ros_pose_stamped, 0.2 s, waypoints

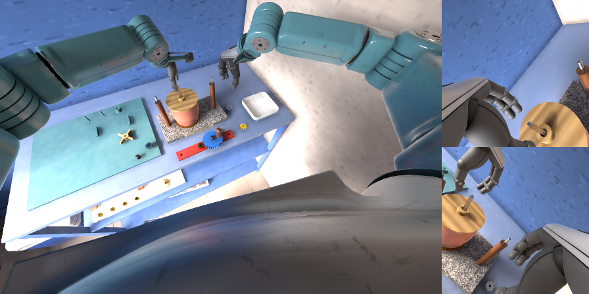R 542 -174 259, 0 0 -100, 97 25 0, 45, tips 15 17 124, 24 77 125, 7 77 125. L 613 17 238, -1 0 -100, -100 5 1, 46, tips 15 -16 124, 23 -77 125, 7 -77 126. Base. Camera 100 -18 625, 46 -13 -88, -27 -96 0
right_pose: {position: {x: 0.5422, y: -0.1735, z: 0.2587}, orientation: {x: 0.613, y: 0.790, z: 0.000, w: 0.001}}
right_gripper: {position: 0.0454}
right_thumb: {thumb_x: 0.0154, thumb_y: 0.0167, thumb_z: 0.1243}
right_index: {index_x: 0.0237, index_y: 0.0770, index_z: 0.1254}
right_middle: {middle_x: 0.0067, middle_y: 0.0772, middle_z: 0.1254}
left_pose: {position: {x: 0.6130, y: 0.0172, z: 0.2379}, orientation: {x: 0.688, y: -0.725, z: -0.003, w: 0.005}}
left_gripper: {position: 0.0457}
left_thumb: {thumb_x: 0.0149, thumb_y: -0.0162, thumb_z: 0.1243}
left_index: {index_x: 0.0235, index_y: -0.0770, index_z: 0.1253}
left_middle: {middle_x: 0.0067, middle_y: -0.0768, middle_z: 0.1255}
base: {forward: 0.0000, left: 0.0000, turn_left: 0.000}

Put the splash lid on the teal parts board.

right_pose: {position: {x: 0.5420, y: -0.1732, z: 0.2582}, orientation: {x: 0.613, y: 0.790, z: 0.000, w: 0.001}}
right_gripper: {position: 0.0457}
right_thumb: {thumb_x: 0.0152, thumb_y: 0.0159, thumb_z: 0.1240}
right_index: {index_x: 0.0237, index_y: 0.0776, index_z: 0.1254}
right_middle: {middle_x: 0.0068, middle_y: 0.0779, middle_z: 0.1253}
left_pose: {position: {x: 0.6235, y: 0.0147, z: 0.2030}, orientation: {x: 0.685, y: -0.728, z: 0.001, w: 0.002}}
left_gripper: {position: 0.0456}
left_thumb: {thumb_x: 0.0148, thumb_y: -0.0165, thumb_z: 0.1242}
left_index: {index_x: 0.0235, index_y: -0.0773, index_z: 0.1253}
left_middle: {middle_x: 0.0067, middle_y: -0.0767, middle_z: 0.1256}
base: {forward: -0.0001, left: 0.0002, turn_left: 0.000}
